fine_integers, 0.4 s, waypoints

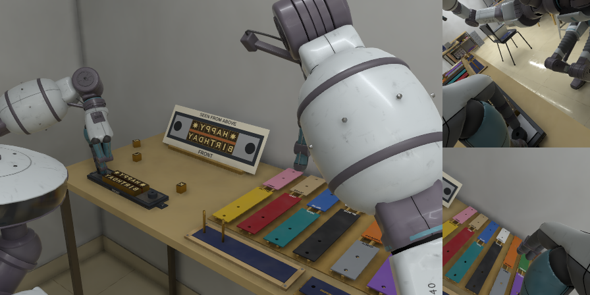R 651 -320 287, 0 0 -100, 100 0 0, 119, tips 21 -14 152, 30 130 154, 6 130 155. L 664 375 35, 0 -4 -100, 32 95 -4, 8, tips 22 -39 153, 23 -79 155, 9 -55 79. Base. Camera 25 -617 562, 71 59 -38, 64 -77 1
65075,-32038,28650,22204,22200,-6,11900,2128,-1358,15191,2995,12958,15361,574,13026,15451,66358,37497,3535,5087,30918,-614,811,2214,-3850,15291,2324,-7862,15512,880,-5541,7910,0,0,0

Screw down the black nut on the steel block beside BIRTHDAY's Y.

65057,-32028,28654,22211,22209,1,11900,2124,-1353,15192,2996,12954,15362,572,13022,15453,66328,37453,3644,13747,28420,-500,0,2226,-4521,15142,2487,-6738,15209,879,-5462,7970,-7,1,7
